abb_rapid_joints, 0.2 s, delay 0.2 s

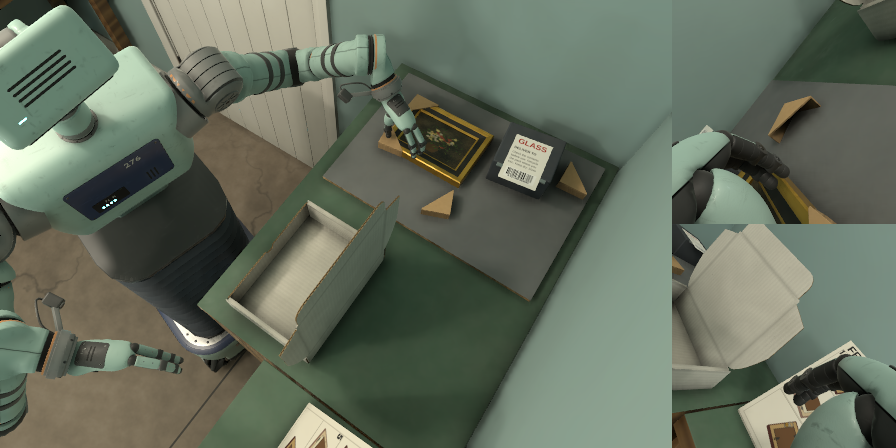R joints 51 41 0 137 102 -115 59, 444 -125 176, 24 24 -94, 66 67 34, 81, tips 13 -10 103, 18 89 104, 3 90 105. L joints -12 45 55 126 100 -102 29, 340 510 50, 13 0 -99, -99 -4 -13, 69, tips 14 2 105, 18 -79 106, 3 -80 105. Torso joints 176. Base. Camera 752 43 925, -37 24 -90, 63 77 -5
T_ROB_R: MoveAbsJ [51.4,41.0,-0.5,137.4,102.4,-114.9,58.6], vmax, fine, tool0;
T_ROB_R: g_MoveTo 80.6;
T_ROB_R: Set_thumb [12.7,-10.4,103.3];
T_ROB_R: Set_index [17.8,89.0,104.3];
T_ROB_R: Set_middle [3.4,89.6,105.3];
T_ROB_L: MoveAbsJ [-11.6,44.6,55.2,126.5,99.8,-102.2,28.7], vmax, fine, tool0;
T_ROB_L: g_MoveTo 68.7;
T_ROB_L: Set_thumb [13.5,1.6,104.6];
T_ROB_L: Set_index [18.1,-79.2,105.6];
T_ROB_L: Set_middle [3.1,-80.2,105.3];
Set_torso [176.3];
Set_base [0.0,0.0,0.0];

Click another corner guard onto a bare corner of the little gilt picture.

T_ROB_R: Set_thumb [12.6,-10.3,103.3];
T_ROB_L: MoveAbsJ [-9.8,43.6,52.3,131.0,96.5,-101.8,33.1], vmax, fine, tool0;
T_ROB_L: g_MoveTo 68.2;
T_ROB_L: Set_thumb [13.4,0.7,104.4];
T_ROB_L: Set_index [18.1,-79.4,105.6];
T_ROB_L: Set_middle [3.1,-79.9,105.3];
